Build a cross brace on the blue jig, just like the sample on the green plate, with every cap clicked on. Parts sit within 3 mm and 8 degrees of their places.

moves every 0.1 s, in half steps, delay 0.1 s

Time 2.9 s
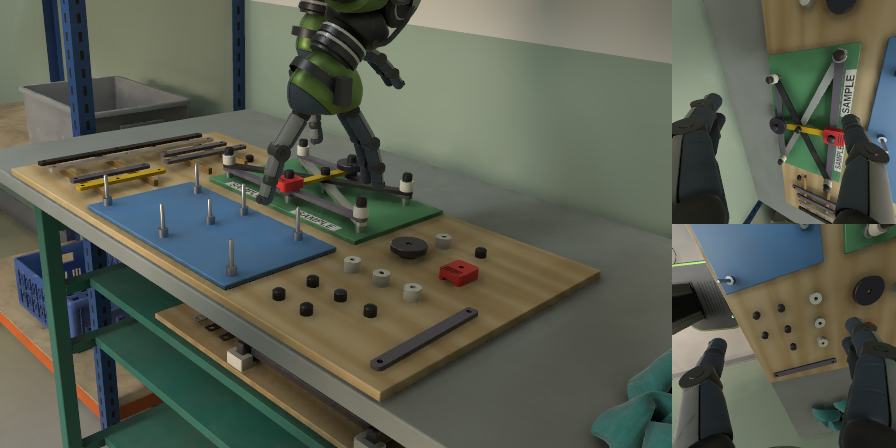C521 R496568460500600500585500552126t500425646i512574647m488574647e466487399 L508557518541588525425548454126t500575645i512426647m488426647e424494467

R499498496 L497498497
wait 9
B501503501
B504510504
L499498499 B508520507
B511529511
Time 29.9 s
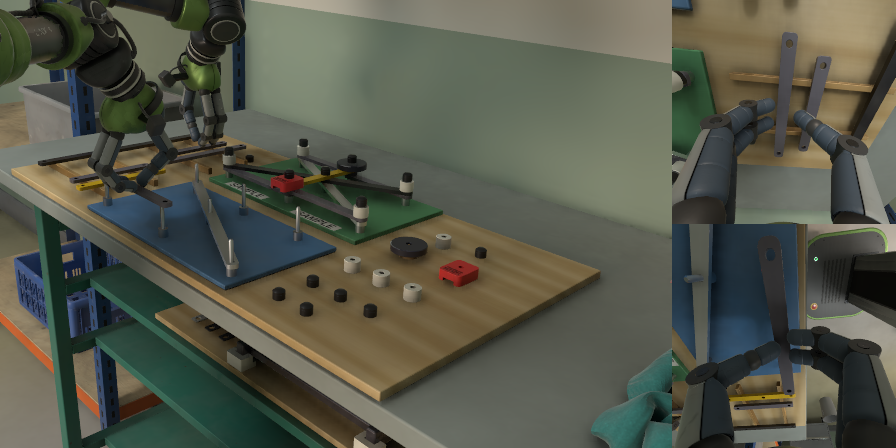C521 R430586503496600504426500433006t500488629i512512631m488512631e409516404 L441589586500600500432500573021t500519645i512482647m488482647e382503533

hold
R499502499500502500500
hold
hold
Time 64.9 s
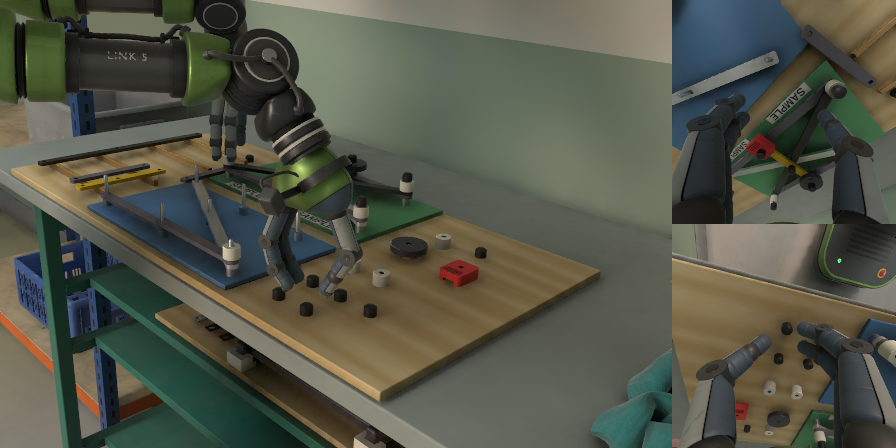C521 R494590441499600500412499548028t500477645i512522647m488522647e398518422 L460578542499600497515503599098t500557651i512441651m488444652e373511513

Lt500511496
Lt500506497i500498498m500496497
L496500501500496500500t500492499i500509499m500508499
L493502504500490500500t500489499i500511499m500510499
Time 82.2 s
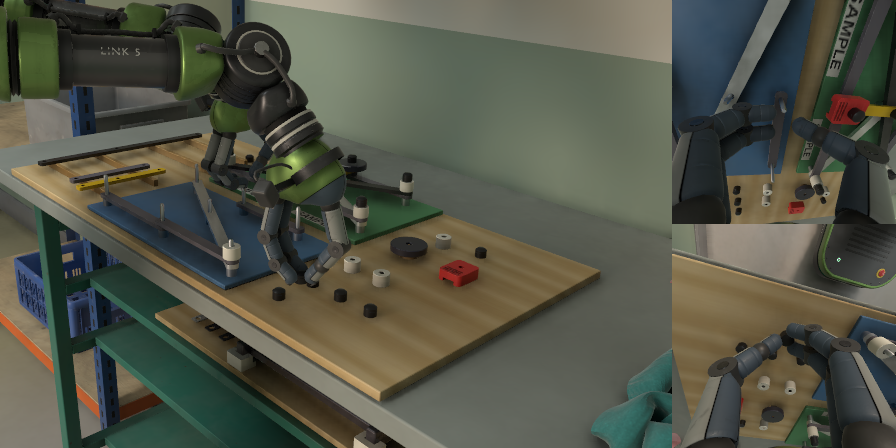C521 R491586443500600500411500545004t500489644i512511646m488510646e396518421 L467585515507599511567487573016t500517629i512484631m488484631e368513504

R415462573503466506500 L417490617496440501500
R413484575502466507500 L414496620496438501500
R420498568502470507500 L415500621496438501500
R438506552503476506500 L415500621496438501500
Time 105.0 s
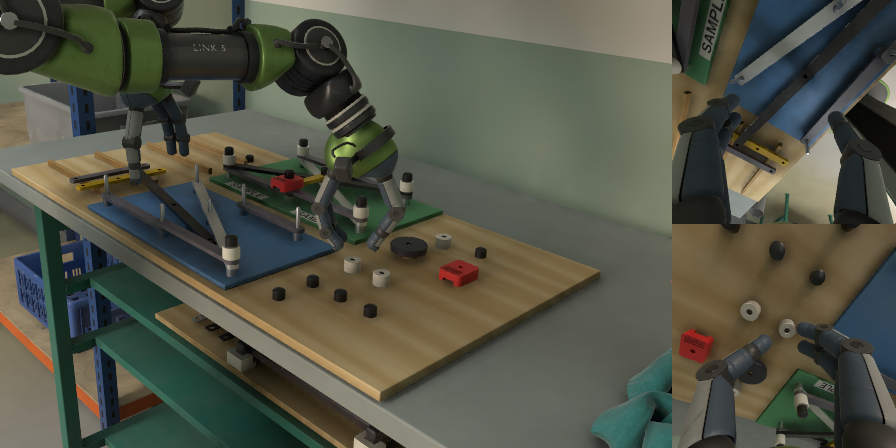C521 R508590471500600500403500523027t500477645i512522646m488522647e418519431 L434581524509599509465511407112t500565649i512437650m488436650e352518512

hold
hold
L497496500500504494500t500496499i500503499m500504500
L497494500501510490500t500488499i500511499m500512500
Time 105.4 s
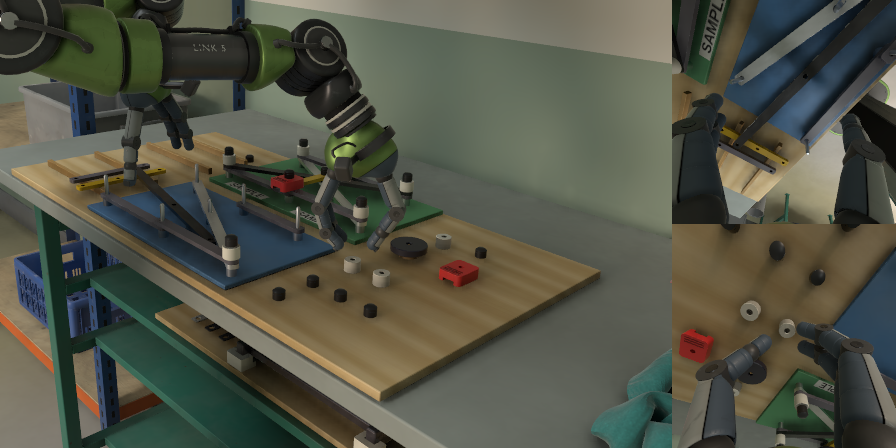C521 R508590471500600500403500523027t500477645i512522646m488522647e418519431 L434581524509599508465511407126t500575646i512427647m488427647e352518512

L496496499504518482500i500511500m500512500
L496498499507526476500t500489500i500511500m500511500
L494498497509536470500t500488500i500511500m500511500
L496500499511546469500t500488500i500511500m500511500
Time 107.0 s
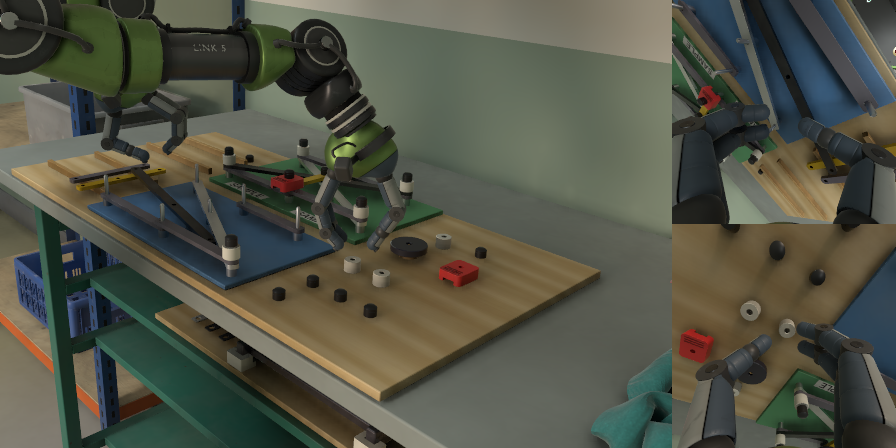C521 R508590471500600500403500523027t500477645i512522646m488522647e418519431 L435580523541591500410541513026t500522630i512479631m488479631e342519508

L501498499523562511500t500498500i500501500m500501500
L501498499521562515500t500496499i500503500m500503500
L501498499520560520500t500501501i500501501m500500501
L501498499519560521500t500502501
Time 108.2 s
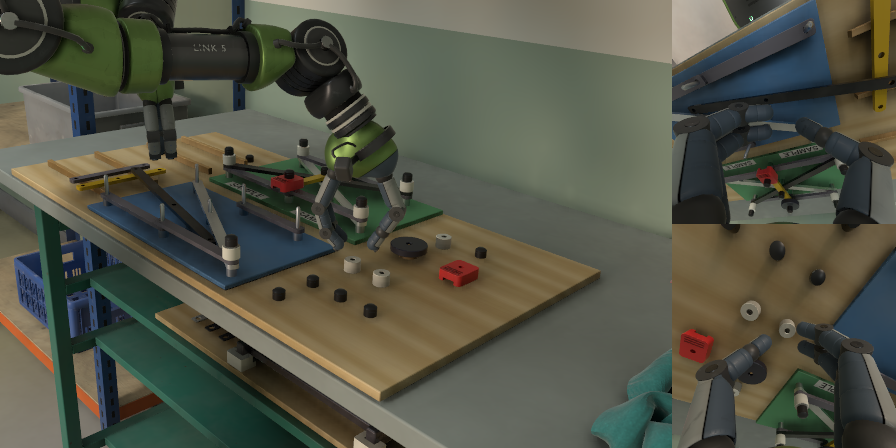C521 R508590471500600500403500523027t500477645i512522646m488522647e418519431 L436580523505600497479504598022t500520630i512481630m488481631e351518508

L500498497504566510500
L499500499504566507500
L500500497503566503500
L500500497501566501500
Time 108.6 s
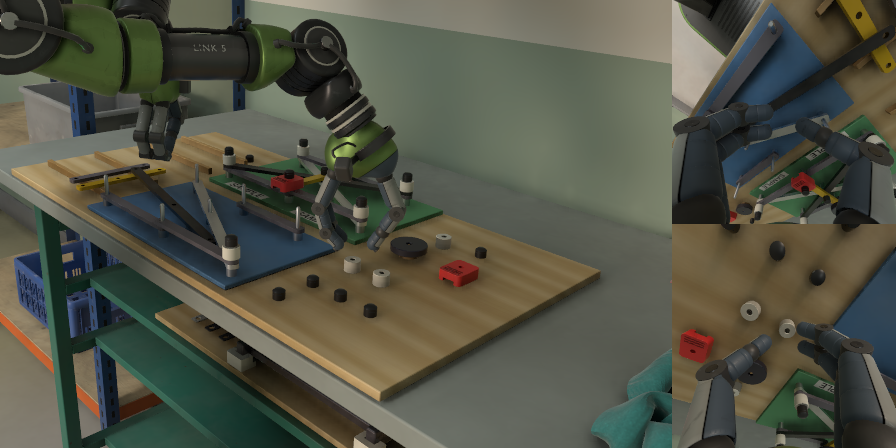C521 R508590471500600500403500523027t500477645i512522646m488522647e418519431 L436580522497600499515502599022t500520630i512481630m488481631e349518507

L501498499501566501500
L499498499501568499500
L499502499501566499500
L499506499501564499500
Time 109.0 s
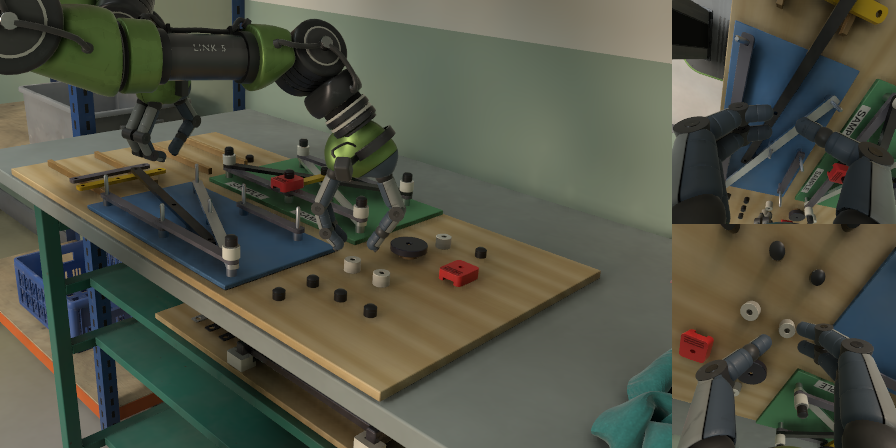C521 R508590471500600500403500523027t500477645i512522646m488522647e418519431 L437580522496600501559501581022t500520630i512481630m488481631e343519507

L500518500500558497500
L499528499500548497500
L497538500500532497500
L499538499
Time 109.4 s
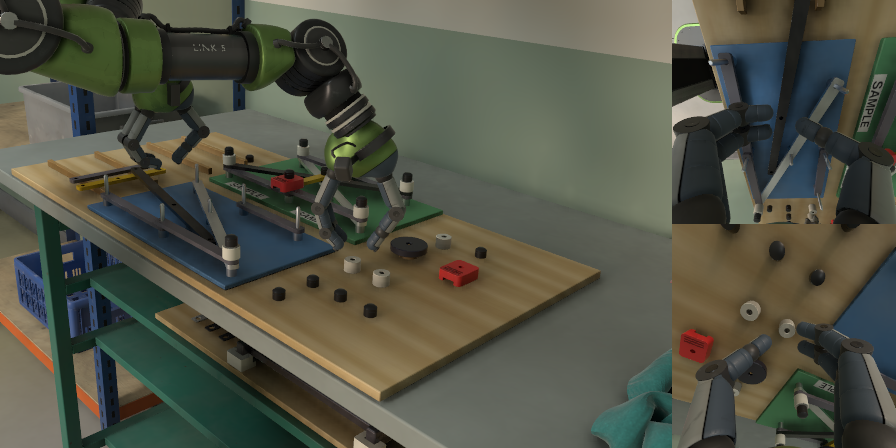C521 R508590471500600500403500523027t500477645i512522646m488522647e418519431 L437584522497600503583501556022t500520630i512481630m488481631e338519508

L499526499
L499512499
hold
hold
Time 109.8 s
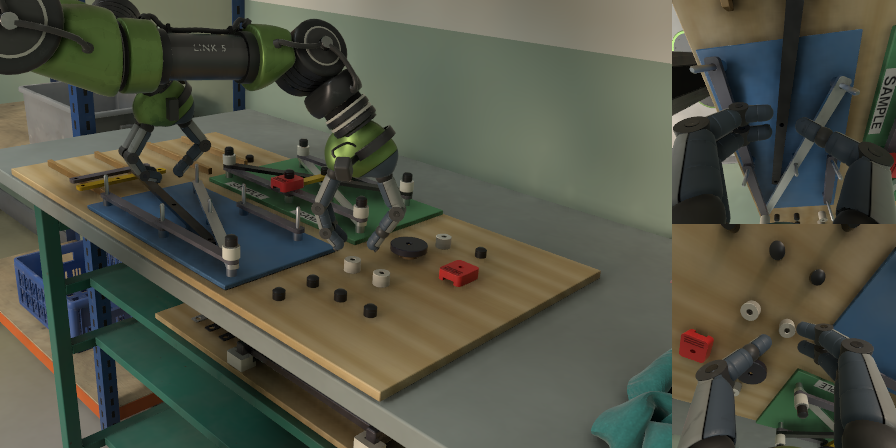C521 R508590471500600500403500523027t500477645i512522646m488522647e418519431 L437588522498600503585500552022t500520630i512481630m488481631e338519508

L497498500
L497498500500502500500
hold
hold
hold
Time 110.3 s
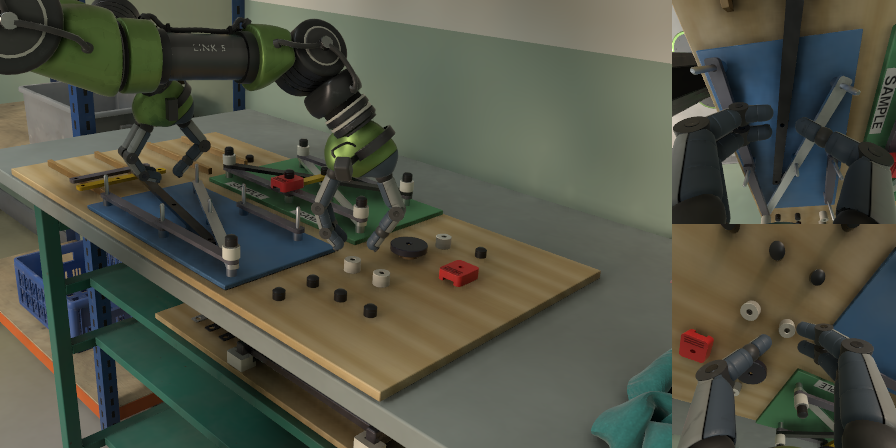C521 R508590471500600500403500523027t500477645i512522646m488522647e418519431 L437588522498600503586500552022t500520630i512481630m488481631e338519508

L499506499
L499514499
L497522497
L496528499
L496530499
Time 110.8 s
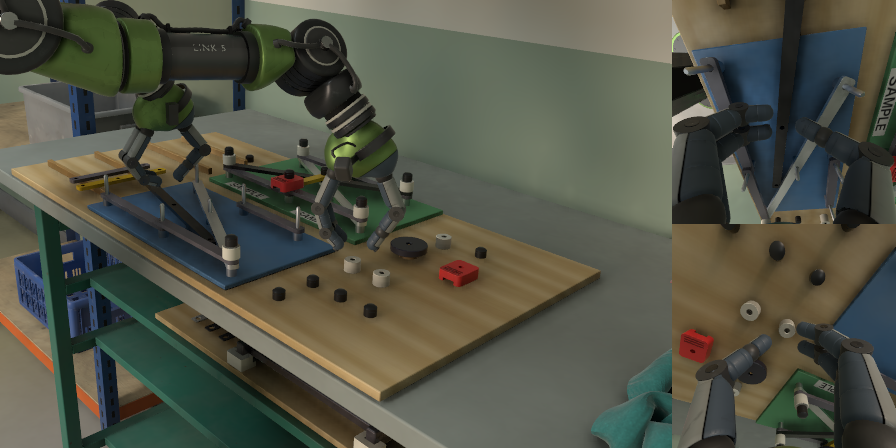C521 R508590471500600500403500523027t500477645i512522646m488522647e418519431 L437591522498600503586500552022t500520630i512481630m488481631e338519508

L496530499
L499524499
L499518499
L499510499
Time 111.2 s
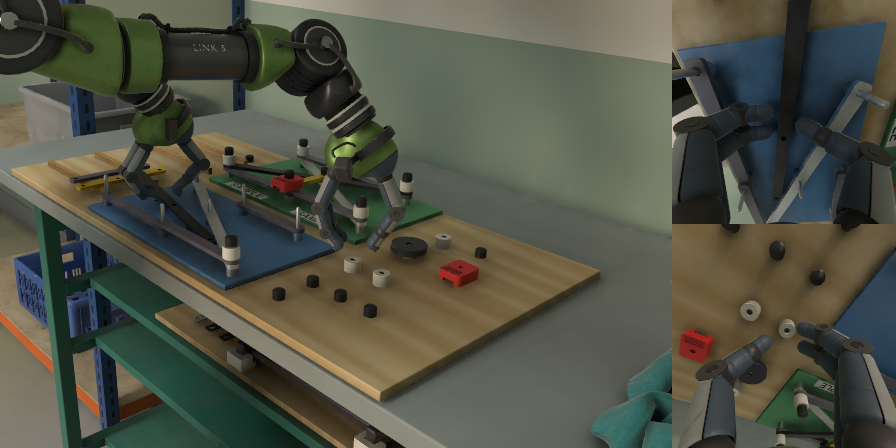C521 R508590471500600500403500523027t500477645i512522646m488522647e418519431 L437596522498600503586500552022t500520630i512481630m488481631e339519508

hold
hold
hold
Lt500495500i500505500m500505500
hold
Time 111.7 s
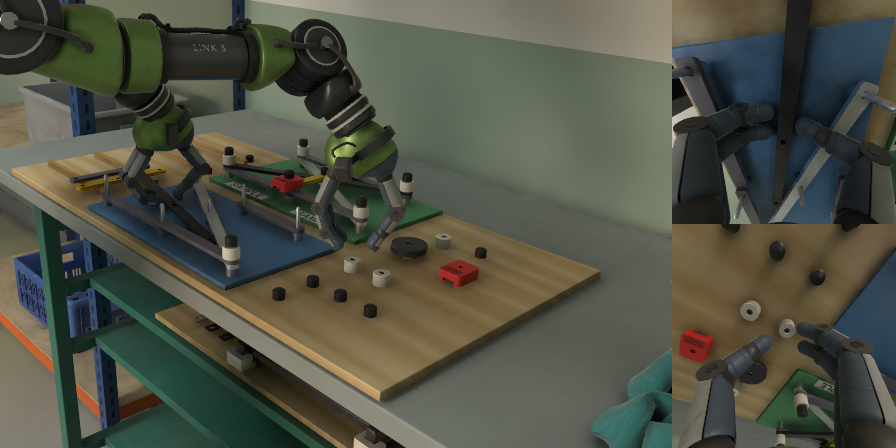C521 R508590471500600500403500523027t500477645i512522646m488522647e418519431 L437598521498600503586500552022t500520630i512481630m488481631e339519508

Lt500495500m500505500
Lt500495500i500505500m500505500
Lt500495500m500505500
Lt500500499i500505501m500501500
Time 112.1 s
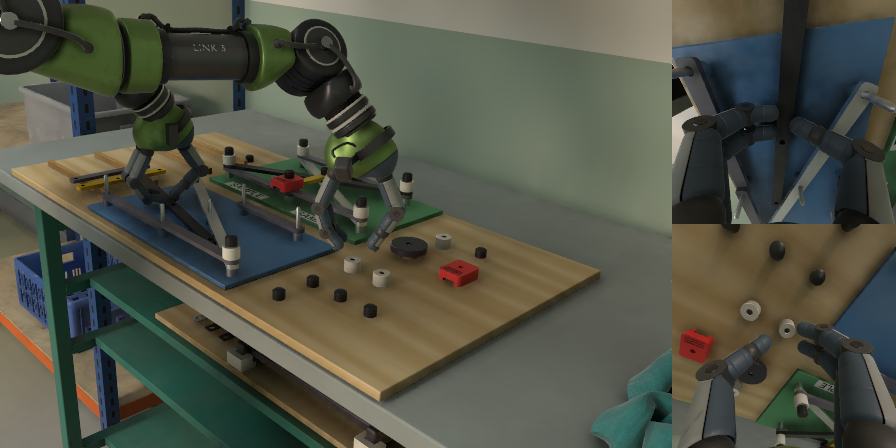C521 R508590471500600500403500523027t500477645i512522646m488522647e418519431 L437598521498600503586500552010t500514630i512487630m488487631e339519508

Lt500497498i500502499m500503498
L499502501t500497497
Lt500495498i500502498m500503498
Lt500497499
Lt500497499
Lt500496499i500503499m500504499
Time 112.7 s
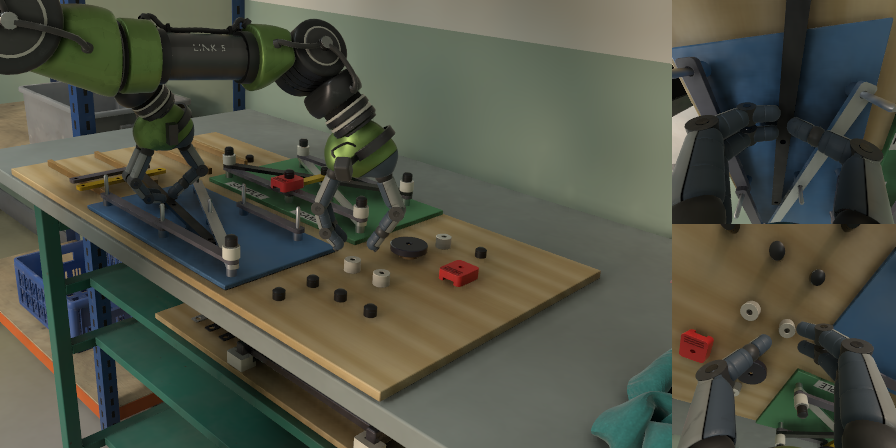C521 R508590471500600500403500523027t500477645i512522646m488522647e419519431 L437597522498600503586500552007t500512628i512488631m488488631e339519508

Li500504498m500505498
hold
Lt500495497i500505497m500506497
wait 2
Lt500493497i500506497m500507497
hold
Lt500492496i500507497
L497500500t500492495i500507496m500508496
L497496500
L494494500500502500500
L492494500500504500500t500490494i500508495m500509495
L489496500500506500500
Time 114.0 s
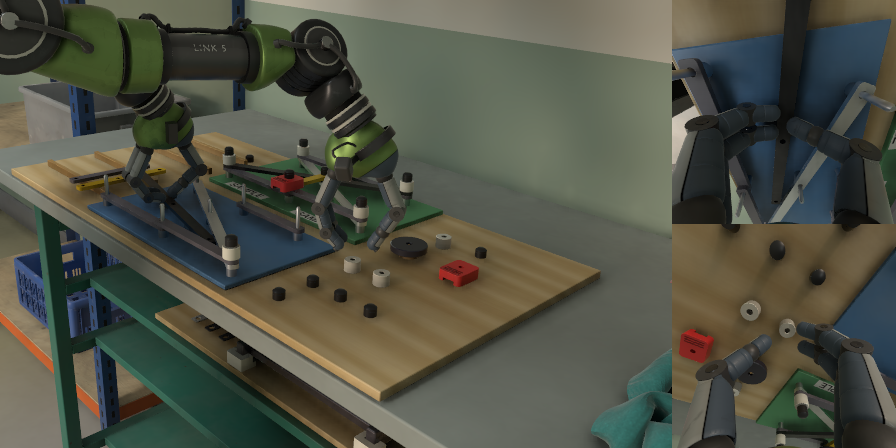C521 R508590471500600500403500523027t500477645i512522646m488522647e419519431 L437597522498600503586500551007t500511628i512488631m488488631e339519508

L489498500
L489496500499504499500t500489493i500510495m500511495
L493492499
L496486499500502500500t500488492m500511494
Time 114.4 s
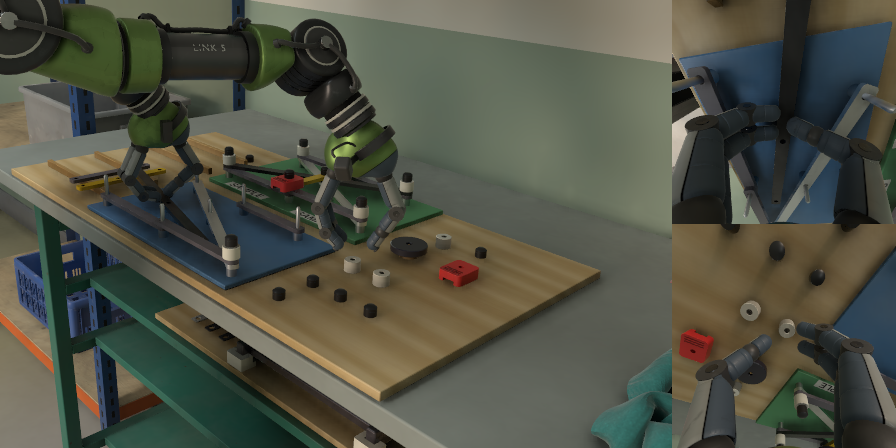C521 R508589471500600500403500523027t500477645i512522646m488522647e418519431 L435596522498600503587500549007t500512629i512488631m488488631e337519508

L497476500
L499466501499500499500t500487491i500511494m500512493
L499456501494500497500
L497454500494500497500t500486490
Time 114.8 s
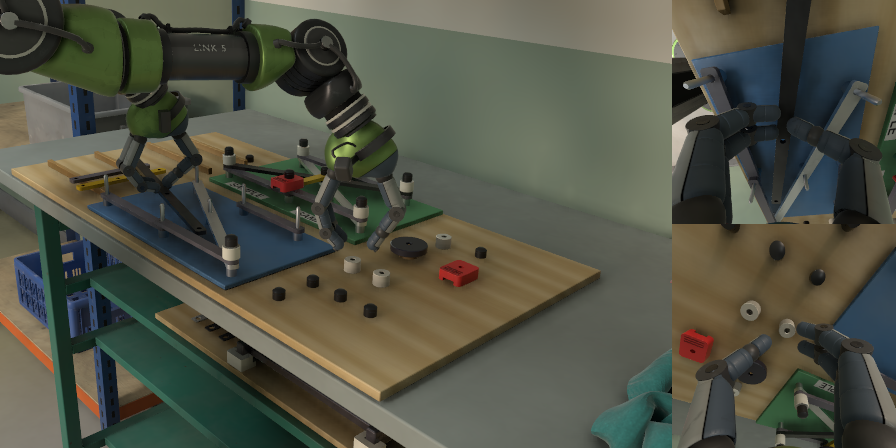C521 R508590471500600500403500523027t500477645i512522646m488522647e418519431 L435592522499600502588500548007t500512629i512488631m488488631e336519507

L499454499
L499460499
L499470499
L497480500
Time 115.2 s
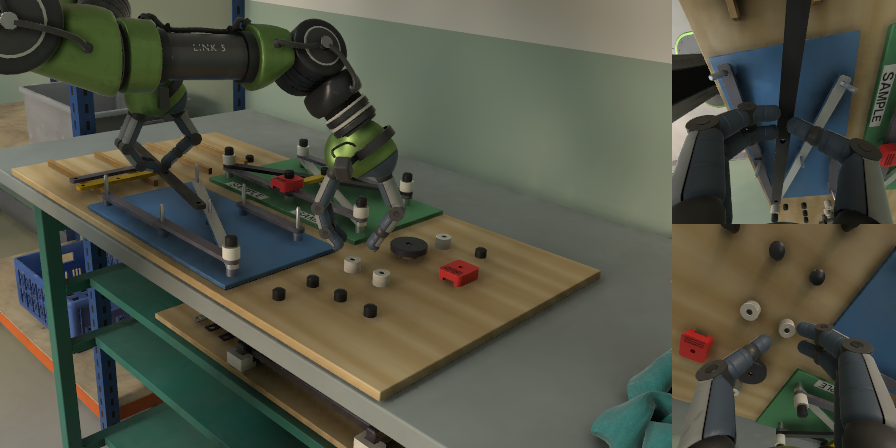C521 R508589471500600500403500523027t500477645i512522646m488522647e418519431 L435584522500600500588500548007t500512629i512488631m488488631e334519507

hold
hold
hold
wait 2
L503500494500494500500
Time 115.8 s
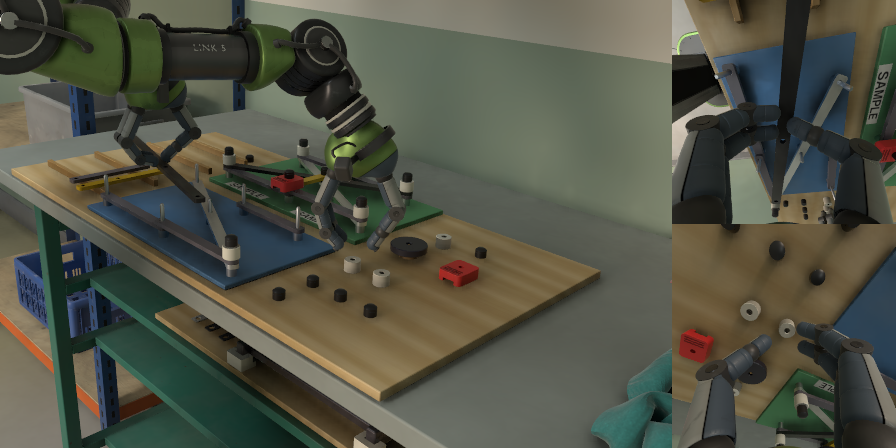C521 R508590471500600500403500523027t500477645i512522646m488522647e418519431 L435583522500600500588500548007t500512629i512488631m488488631e333519507

R496500499 L508500489500486500500
L517500480500478500500
L522500474500468500500
L531498468500458500500
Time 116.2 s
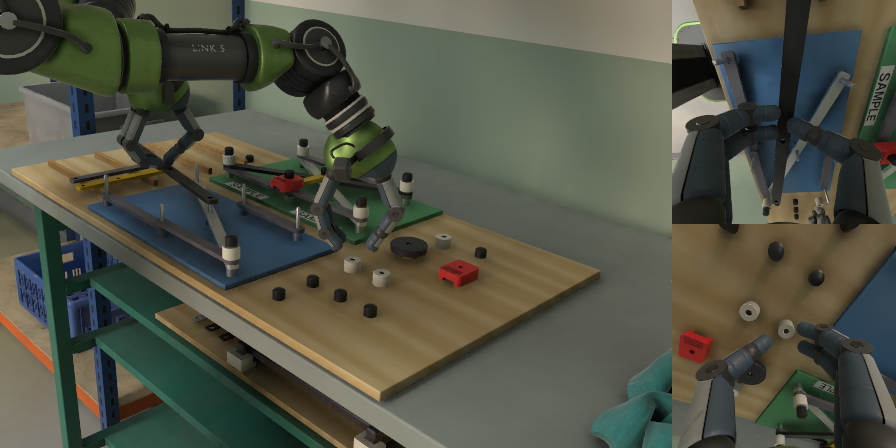C521 R508590471500600500403500523027t500477645i512522646m488522647e418519431 L437583520500600500583500556007t500512629i512488631m488488631e336519508

L535500461499450501500
L540500458499446501500
L539500457499444501500
L535500461500450500500
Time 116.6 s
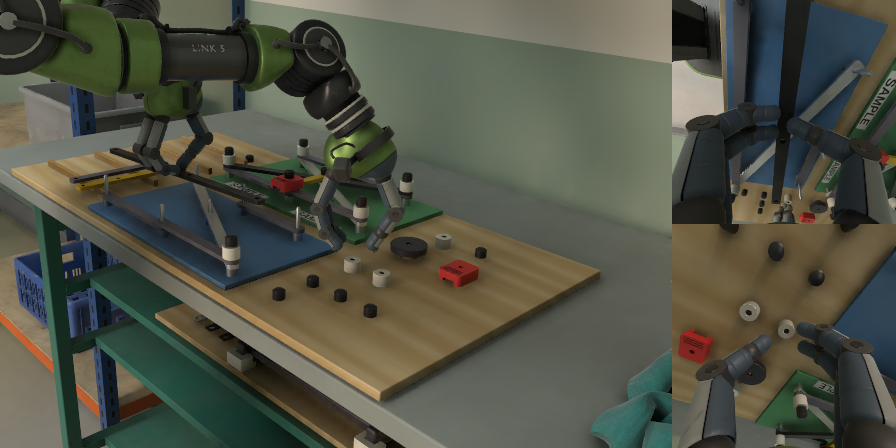C521 R508590471500600500403500523027t500477645i512522646m488522647e418519431 L444583513499600499561501579007t500512629i512488631m488488631e346518507

L528498469500458500500
L519498477500468500500
L513498484497478500500
L506498491499488499500
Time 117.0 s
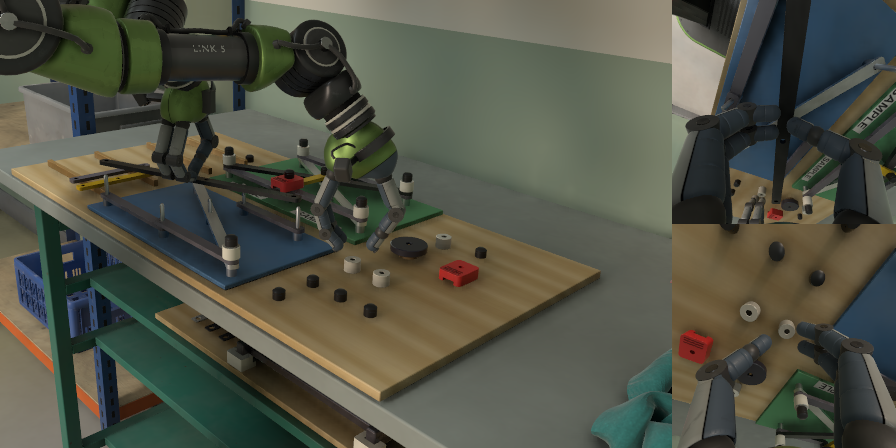C521 R508590471500600500403500523027t500477645i512522646m488522647e418519431 L449583507499600499539502592007t500512629i512488631m488488631e357517505

hold
L499498499
hold
hold
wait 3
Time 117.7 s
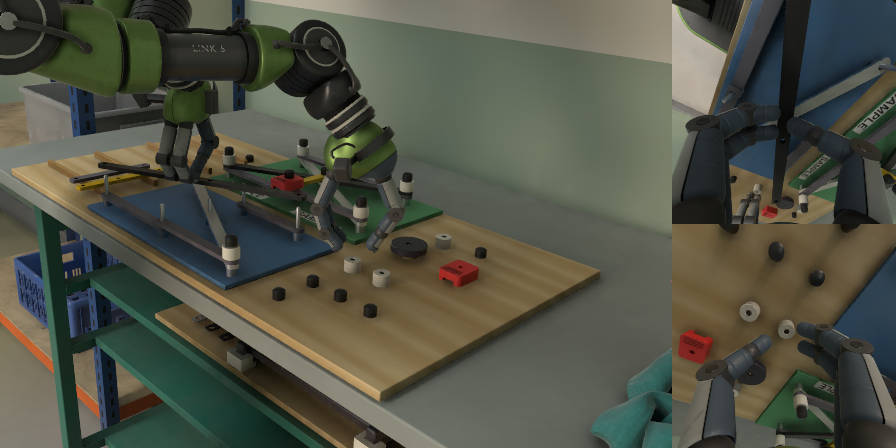C521 R508590471500600500403500523027t500477645i512522646m488522647e418519431 L450584507500600498536502593007t500512629i512488631m488488631e359516504

hold
R496496501
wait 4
L497502500
L496504501
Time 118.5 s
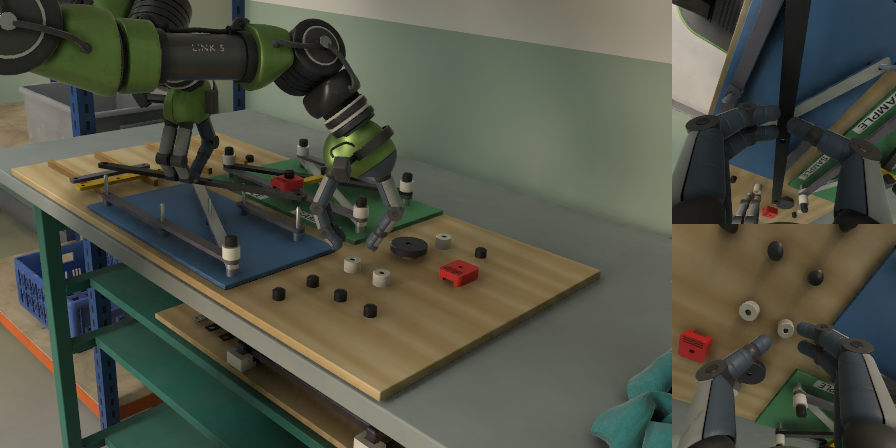C521 R508589471500600500403500523027t500477645i512522646m488522647e418519431 L450584507500600498536502593007t500512629i512488631m488488631e359516504

L496506501
L496508501
L497510500
L497510500
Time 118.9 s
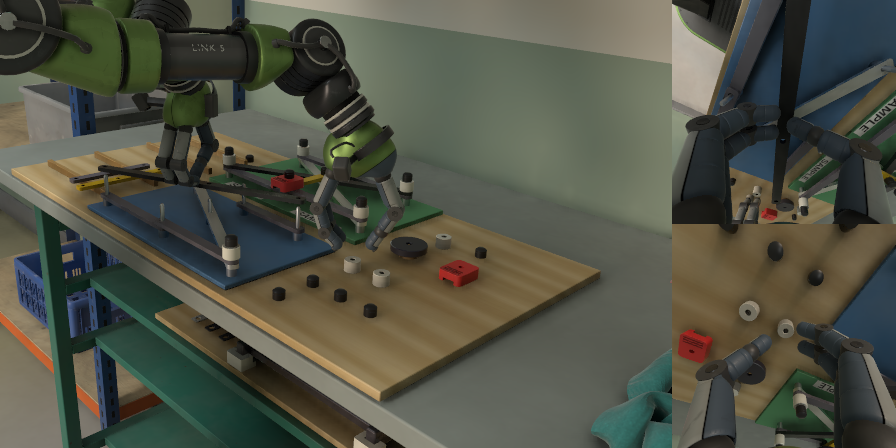C521 R508590471500600500403500523027t500477645i512522646m488522647e418519431 L449585507500600498536502593007t500512629i512488631m488488631e358516504

L499506499500498500500
L497504500
L497502500500500500500
L497502500500504500500
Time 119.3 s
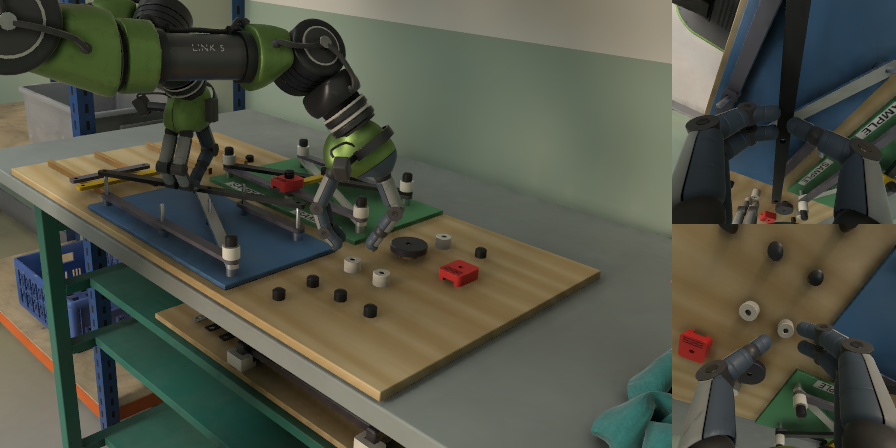C521 R508590471500600500403500523027t500477645i512522646m488522647e418519431 L449586507500600498535502594007t500512629i512488631m488488631e359516504

L497502500500502500500
L499502499500498500500
L499504499
L499504499500500500500
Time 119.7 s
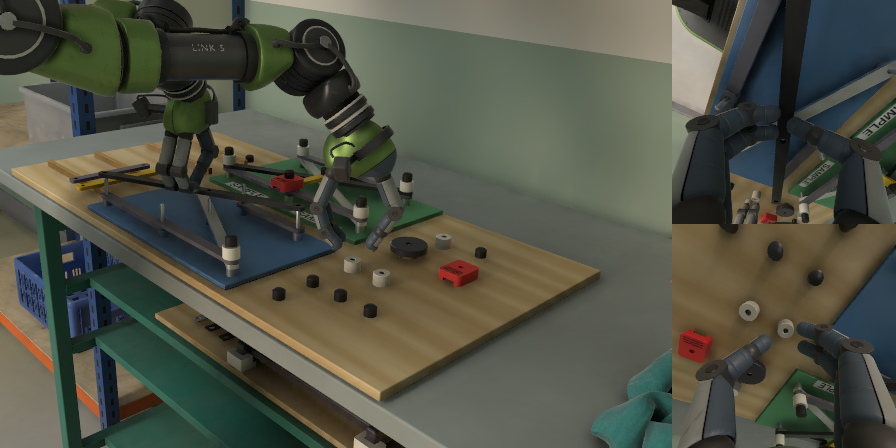C521 R508589471500600500403500523027t500477645i512522646m488522647e418519431 L449587507499600498536502593007t500512629i512488631m488488631e359516504

L497502500
hold
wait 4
L497500500
R497502500 L497504500
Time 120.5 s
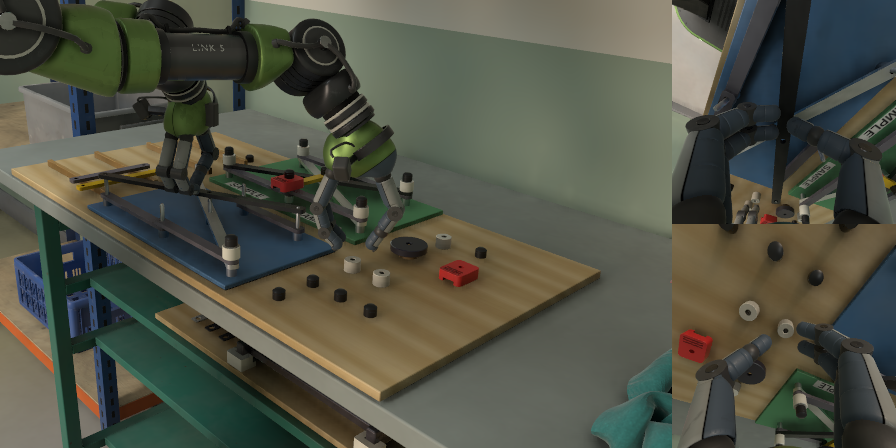C521 R508590471500600500403500523027t500477645i512522646m488522647e418519431 L449588507499600498536502593007t500512629i512488631m488488631e359516504

R497506500 L497508500499500499500
R499510501 L497508500
R499510501 L497510500
R499510501 L497510500
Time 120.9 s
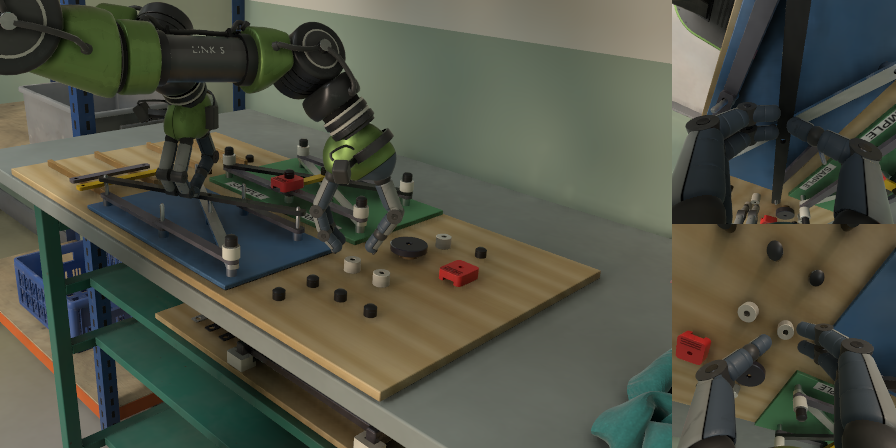C521 R508591472500600500403500523027t500477645i512522646m488522647e418519431 L449589507499600498536502593007t500512629i512488631m488488631e359516504

R497510500 L497510500
R497510500 L497510500
R497510500 L497510500
R497510500 L497510500
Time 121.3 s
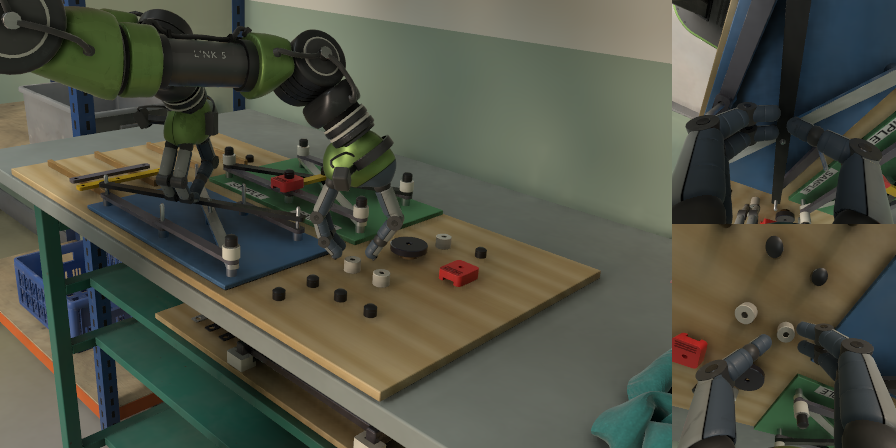C521 R508593472500600500403500523027t500477645i512522646m488522647e419519431 L449591507499600497536503593007t500512629i512488631m488488631e360516504

R497510500501500501500 L497510500
R497510500 L497508500
R497510500 L497506500
R497510500
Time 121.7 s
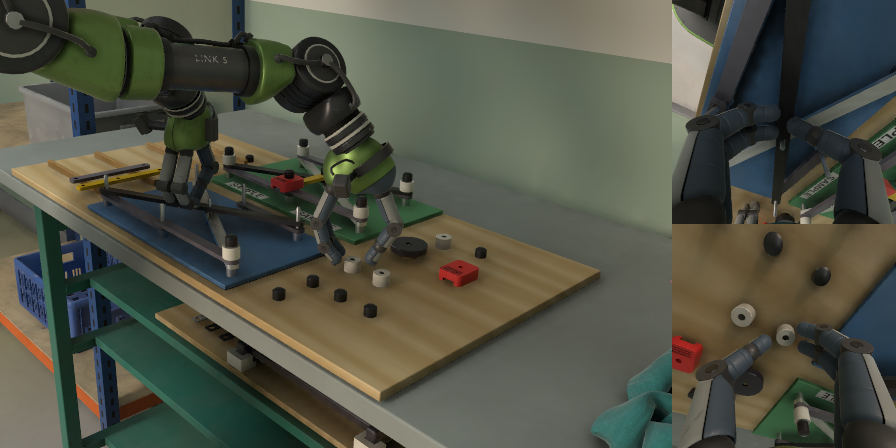C521 R508595472499600500403499523027t500477645i512522646m488522647e419518432 L449594507500600497536503593007t500512629i512488631m488488631e360516504

R497508500
R497504500
hold
hold
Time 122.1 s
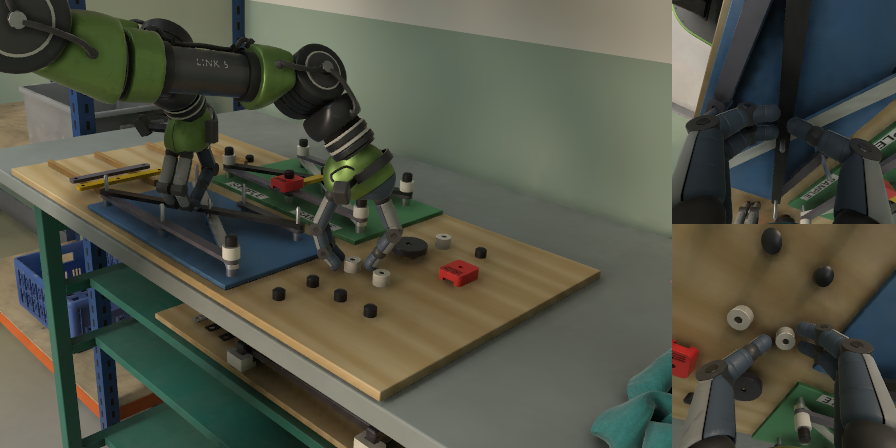C521 R508597472499600500403499523027t500477645i512522646m488522647e420518432 L449594507500600498536503593007t500512629i512488631m488488631e360516504

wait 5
Rt500504500i500495500m500495500 Lt500492495i500505497m500507496
Lt500501500i500501500m500501500
Rm500495500 Lt500502500i500498500m500498500
Rt500504500i500495500m500495500 Lt500503500i500497500m500497500
Ri500495500m500495500 Lt500505500i500494500m500494500
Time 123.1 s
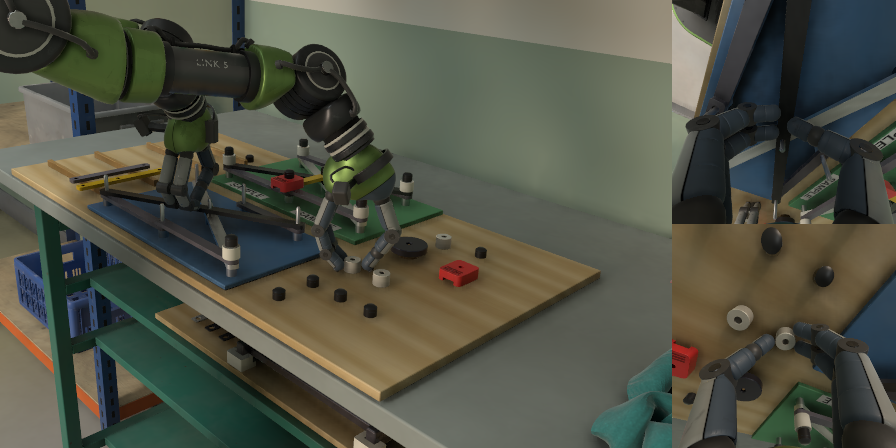C521 R508597472499600500403499523020t500481645i512518646m488518647e420518432 L449594507499600498536503593007t500512629i512488631m488488631e360516504

Rt500504500i500495500m500495500 Lt500506501i500494500m500494500
Rt500499500i500498500m500495500
Rt500501499m500498499 Lt500503501
R499500499t500507498i500495498m500496498 Lt500502500
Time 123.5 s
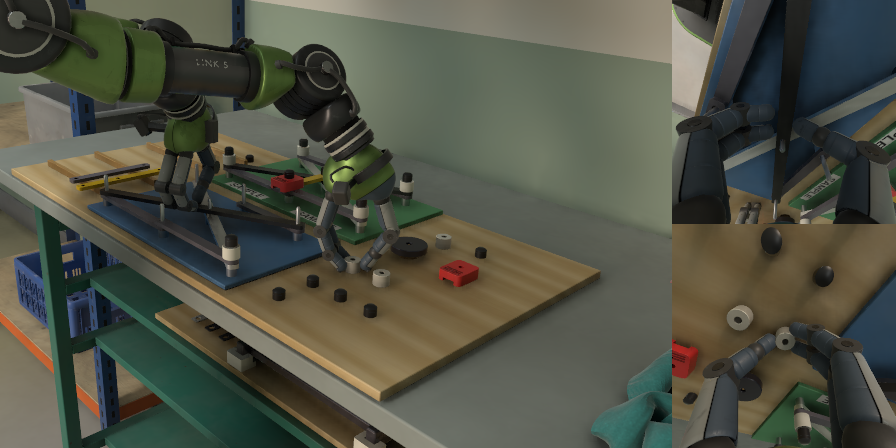C521 R508597472499600500403499523014t500483645i512514647m488514647e420518432 L449594507500600497536503593019t500518629i512482631m488482631e360516504

Rt500512496i500492497m500493497
Rt500509497i500493497m500495498
R497498500m500494497
R497492500m500494498 L497492500
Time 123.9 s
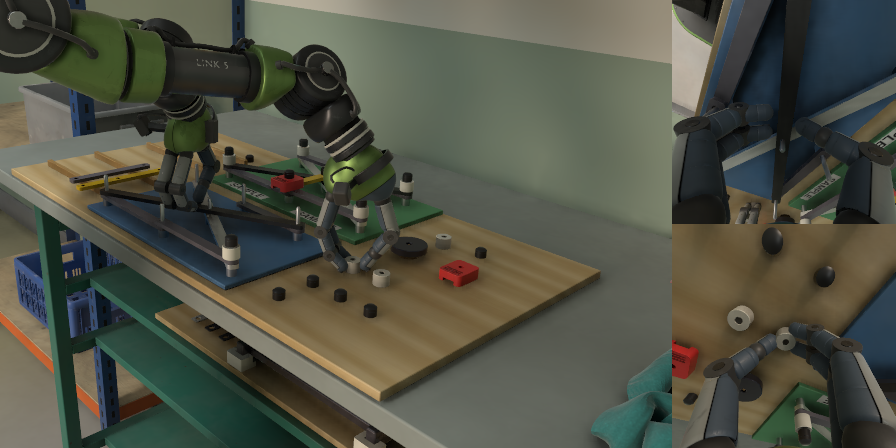C521 R508597472499600500403499523011t500485645i512514646m488513646e420518432 L449594507500600497536503593022t500520629i512481631m488481631e360516504

R497480500 L497478500
R496462501t500508497i500493497 L487474513501492499500
R492444506 L471480533501478499500
R480432517500496500500i500492497m500493497 L451492559500462500500
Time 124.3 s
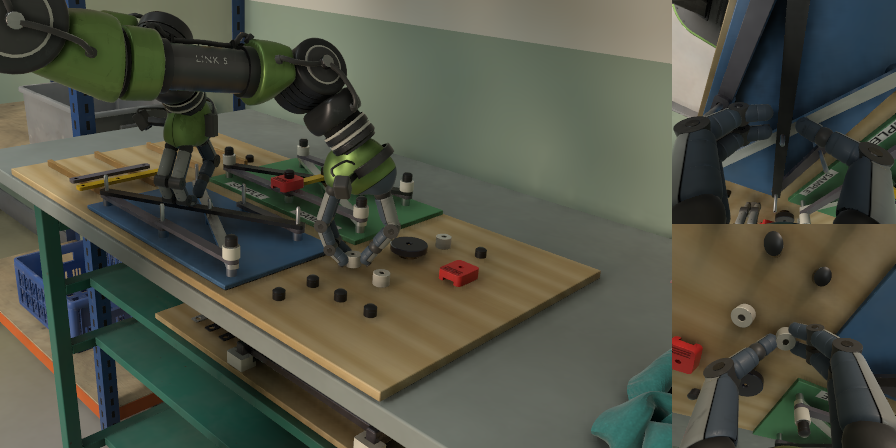C521 R508594472499600500403499523011t500485645i512514646m488513646e419519431 L449591507500600498535502594022t500520629i512481631m488481631e359516504

R464424537500490503500 L436496580500450500500
R447436557500484503500t500509496i500491497m500492497 L426500593501442501500
R433458574500478506500t500511496i500490497m500491497 L421500599503438500500
R430482577500478506500 L419500600503436500500
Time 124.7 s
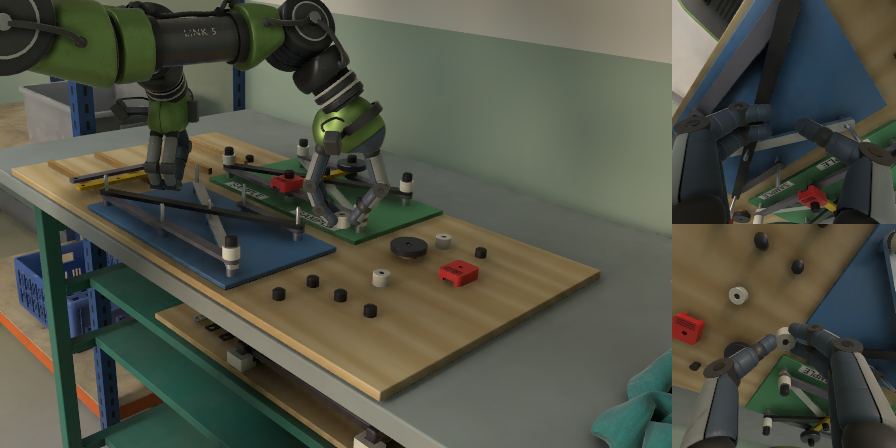C521 R503582478499600500402499518011t500485645i512513646m488513646e416519430 L439590520501600498507502600022t500520629i512481631m488481631e352518507

R437494570500480506500i500490496 L419498600501436501500
R451504550501486504500 L421498599503436503500
R469512532501490504500 L424498599503436503500
R483514514 L428500591503442503500
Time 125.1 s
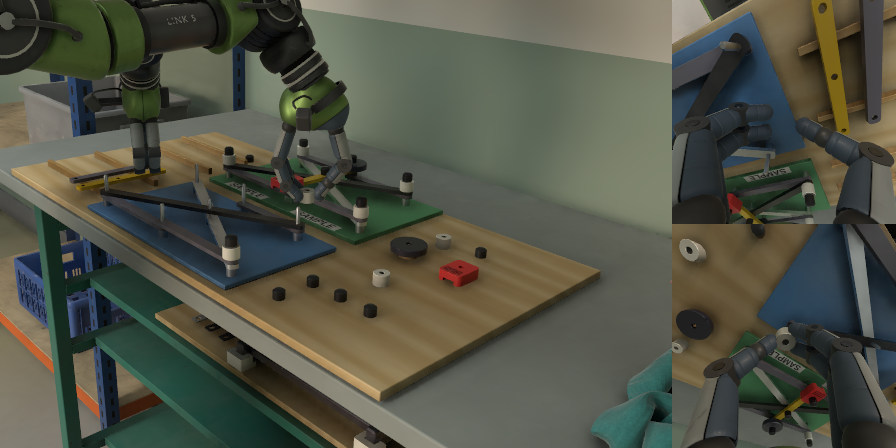C521 R491580490496600500400496506010t500485645i512513646m488513646e415519430 L424590539501600499467502594022t500520629i512481631m488481631e346518509

R493508507 L437500579501450501500
L451500561501460501500
L462498544501470501500
L476498527501482501500
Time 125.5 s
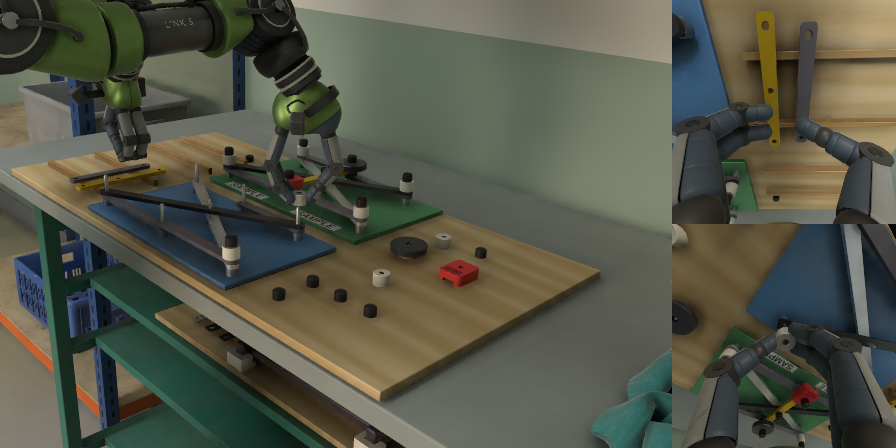C521 R489582492495600500400495504010t500485645i512513646m488513646e415519430 L413590554501600499438501579022t500520629i512481631m488481631e343519510

L487498513501490501500
hold
hold
hold
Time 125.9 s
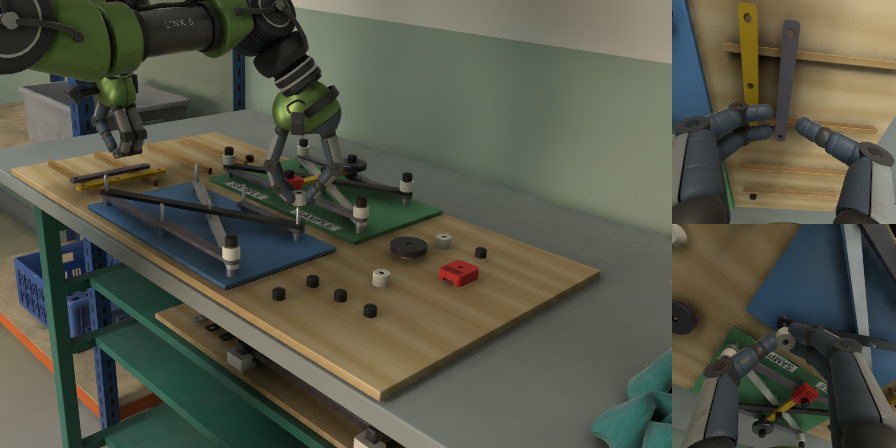C521 R489582492495600500400495504010t500485645i512513646m488513646e415519430 L410590557500600500431500573022t500520629i512481631m488481631e344519511

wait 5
L500500497
R500498497
hold
L500498500
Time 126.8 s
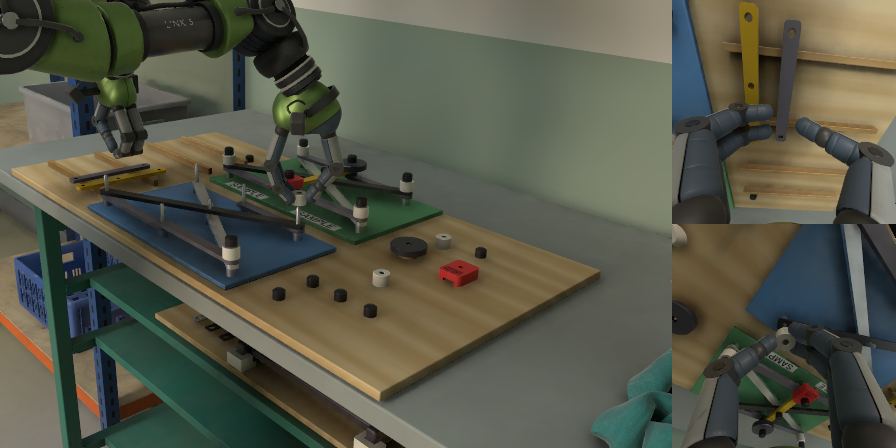C521 R489582492495600500400495504010t500485645i512513646m488513646e415519430 L410590557500600500432500573022t500520629i512481631m488481631e344519511

hold
hold
R497500500 L499500499i500501500m500501500
R497502500 L499504499t500498499i500502499m500502499
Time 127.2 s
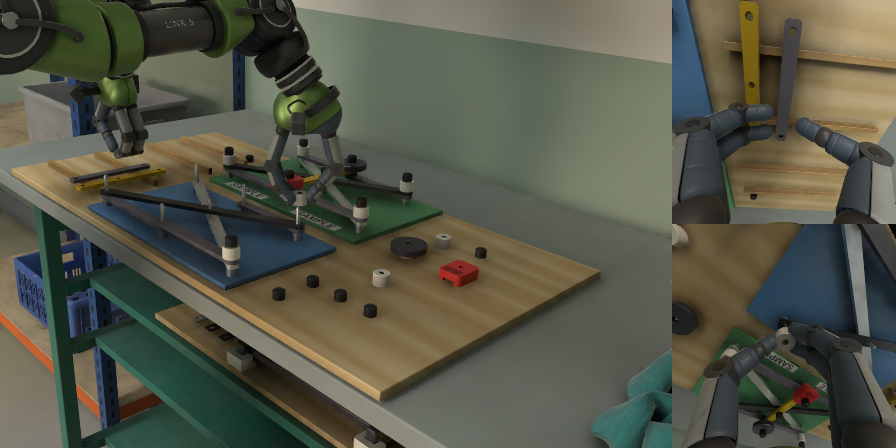C521 R489582492495600500400495504010t500485645i512513646m488513646e415519430 L410590557500600500432500573022t500520629i512481631m488481631e344519511

R499504499 L497508497t500498500i500502500
R499506499 L497510497t500498499i500502499m500502499
R499506499 L497510497t500501500i500501500m500500501
R499504499 L499510499500502500500t500500501m500500501
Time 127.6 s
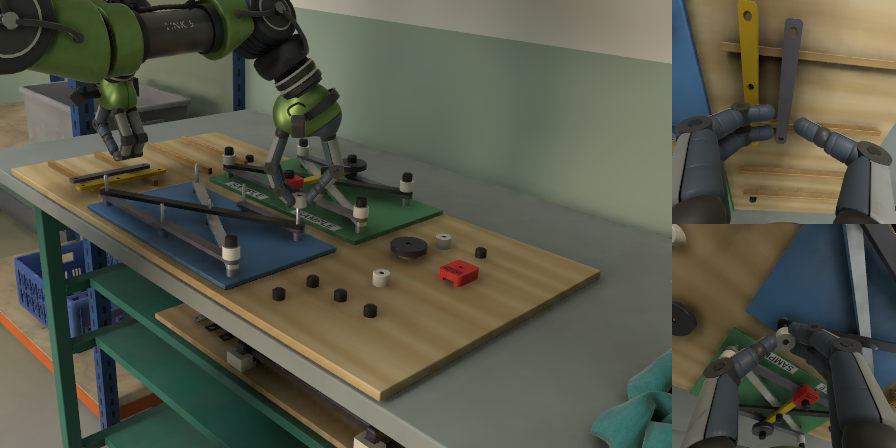C521 R489583492495600500400495504010t500485645i512513646m488513646e415519430 L410592557500600500432500573018t500518629i512483630m488483630e344519511

R500502497 L499510499t500500501
R499502499 L497512500
L497512500
L499512499
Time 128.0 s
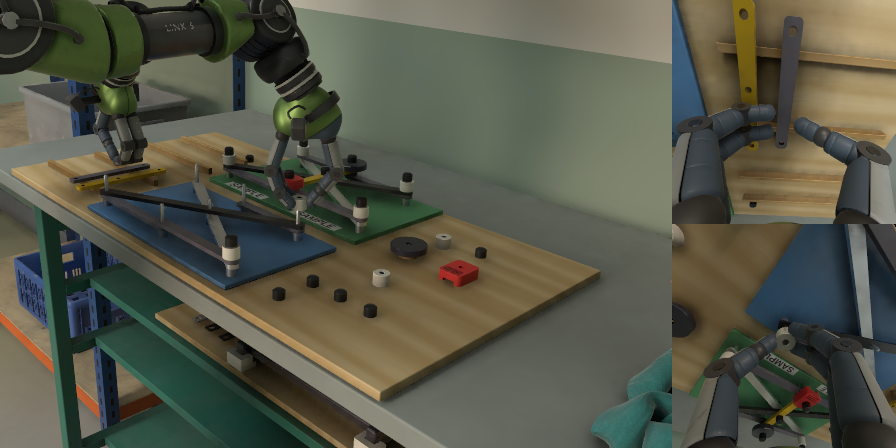C521 R489584492495600500400495504010t500485645i512513646m488513646e415519431 L410594557500600500432500574019t500519630i512483630m488483631e344519511

R497500500 L499510499
L499510499
R497500497 L497510497
R497502497 L499512499
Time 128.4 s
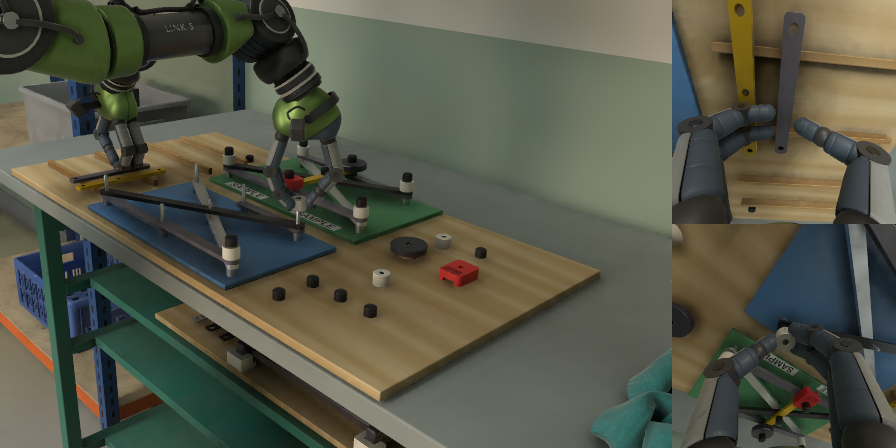C521 R489584492495600500400495504010t500485645i512513646m488513646e415519431 L410596557500600500432500573019t500519630i512483630m488483631e345518511

R499504499 L499510499
R500508500
R500510500 L497502500
R499510499
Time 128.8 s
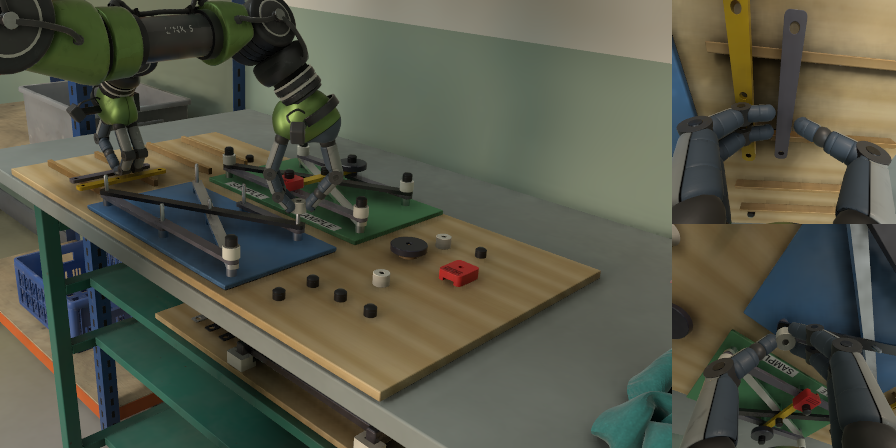C521 R489585492495600500400495504010t500485645i512513646m488513646e415519431 L410598557500600500432500574019t500519630i512483630m488483631e345518511

R499510499
R499510499
R499510499
R499510499
